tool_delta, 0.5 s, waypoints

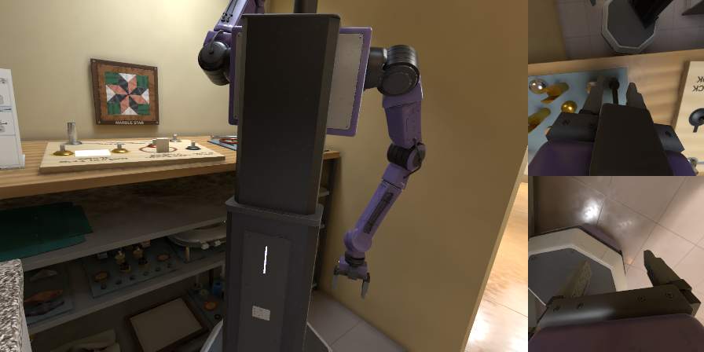R 362 660 872, 0 100 0, 96 0 -27, 94. L -2 136 1146, 13 95 -28, -91 0 -41, 42. Base. Camera 1082, 2 27 96, 100 -7 0

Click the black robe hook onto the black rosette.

R500500500 L480500563500499501500 B500500500
